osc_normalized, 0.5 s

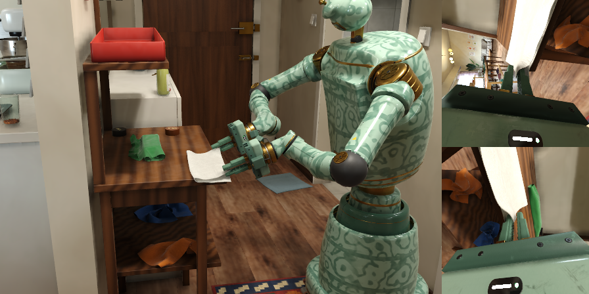R 569 -120 800, 93 6 -37, 37 -1 93, 9. L 573 105 804, 93 -5 -36, -36 0 -93, 10. Base. Camera 848 1419 1324, -18 -93 -31, -98 19 0

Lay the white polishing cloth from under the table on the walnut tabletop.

[-0.117, -0.007, 0.051, 0.005, 0.002, 0.009, 0.70, -0.093, 0.008, 0.026, 0.010, -0.096, 0.036, 0.71, 0.000, 0.000, 0.000]
